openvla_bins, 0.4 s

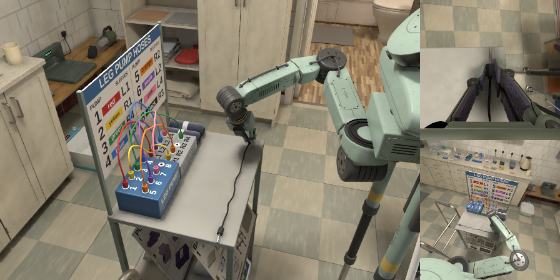R 146 -7 1352, 33 48 81, 91 5 -40, 15. Camera 858, -1 -80 -60

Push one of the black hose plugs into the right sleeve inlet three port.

121 91 107 105 127 172 12
